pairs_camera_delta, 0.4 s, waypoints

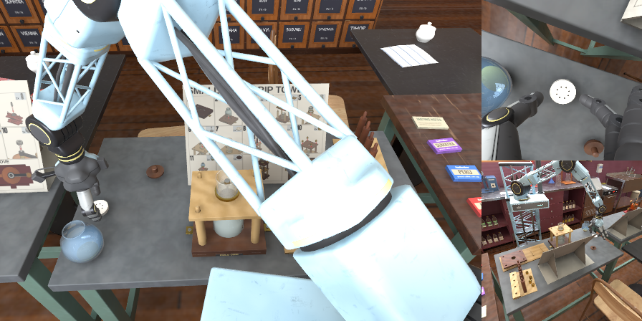R -404 114 894, -1 70 71, -30 -68 67, 67, tips 0 -46 176, 30 123 158, 0 44 178, -30 124 157. Camera 765, 1 -70 -71

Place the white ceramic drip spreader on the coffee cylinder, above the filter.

position x=-3 y=+13 z=+16 grip=+1 thumb thumb_x=+0 thumb_y=+0 thumb_z=+0 index index_x=+0 index_y=+2 index_z=-2 middle middle_x=+0 middle_y=+0 middle_z=+0 ring ring_x=+0 ring_y=+0 ring_z=+0
